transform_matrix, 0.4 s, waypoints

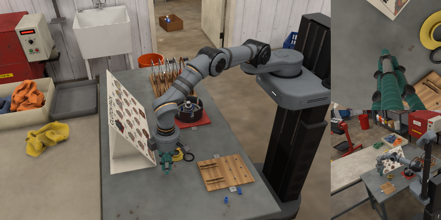R 668 252 923, 5 1 -100, -15 -99 -2, 10. Base. Camera 771 960 1753, -13 -79 -60, -98 21 -6
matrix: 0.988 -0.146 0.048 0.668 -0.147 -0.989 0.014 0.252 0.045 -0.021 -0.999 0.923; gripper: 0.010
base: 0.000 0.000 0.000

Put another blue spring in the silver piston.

matrix: 0.919 -0.392 0.030 0.608 -0.393 -0.919 0.019 0.130 0.021 -0.029 -0.999 0.986; gripper: 0.000
